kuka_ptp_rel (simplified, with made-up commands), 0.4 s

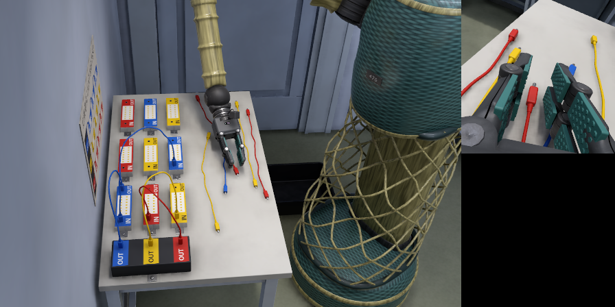R joints 114 48 17 121 70 -29 2, 594 -155 46, 28 87 -41, 95 -31 -1, 26. Torso joints 715. Camera 1385 810 1219, -46 -58 -68, -81 59 4

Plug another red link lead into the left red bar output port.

PTP_REL {A1 -1.65, A2 0.25, A3 0.90, A4 -0.59, A5 0.74, A6 0.29, A7 -1.54}
